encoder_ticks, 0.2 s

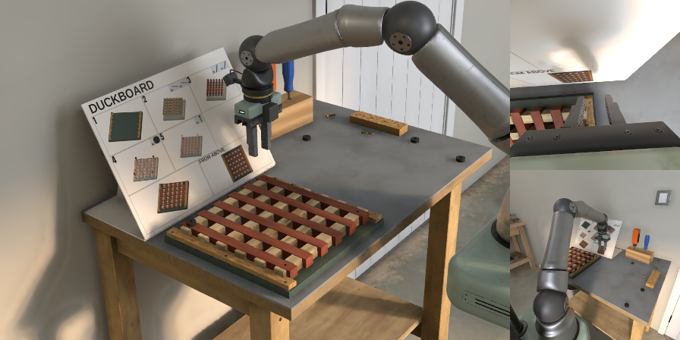R joints -33 40 -28 78 19 67 4, 620 169 82, 0 0 -100, 0 -100 0, 34. Torso joints 413. Base. Camera -463 1446 897, 58 -67 -46, -77 -64 -4
1669,2504,1731,2930,2267,2808,2088,34,413,0,0,2048

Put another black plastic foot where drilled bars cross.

1723,2503,1716,2942,2275,2802,2016,34,413,0,0,2048
